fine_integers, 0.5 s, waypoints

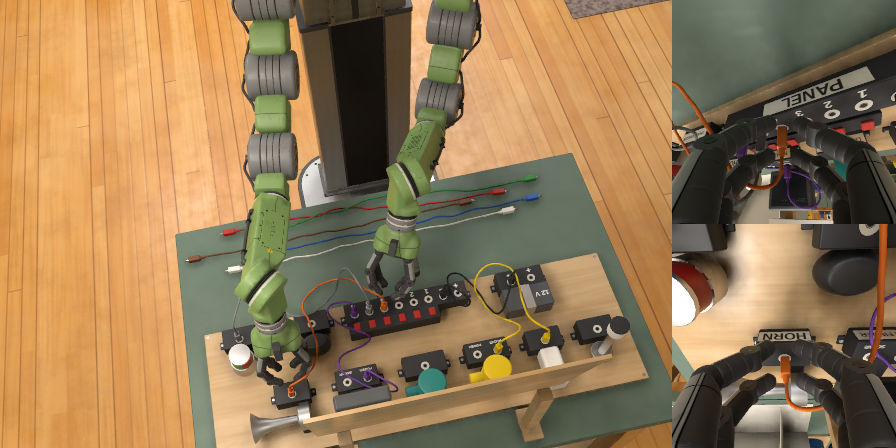R 725 -312 90, 31 0 -95, 0 100 0, 15, tips 18 -15 147, 18 15 147, -18 19 146, -18 -16 146. L 590 -72 84, 48 -27 -83, 50 87 0, 14, tips 18 15 147, 18 -15 147, -18 -16 147, -18 16 147. Base. Camera 1218 -197 1496, -49 3 -87, 19 98 -8
72465,-31242,9040,-59,28217,-53,1484,1843,-1534,14676,1842,1550,14666,-1842,1895,14631,-1842,-1597,14642,59022,-7202,8369,6656,24780,-1957,1436,1842,1525,14671,1842,-1511,14681,-1842,-1602,14687,-1842,1600,14700,0,0,0

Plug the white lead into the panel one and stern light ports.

69504,-31772,15325,-5042,29232,-2145,1471,1842,-1514,14673,1842,1549,14719,-1842,1645,14632,-1842,-1590,14640,56715,-4986,14847,10261,25752,60,1476,1842,1534,14670,1842,-1546,14693,-1842,-1621,14673,-1842,1586,14714,0,-22,-3
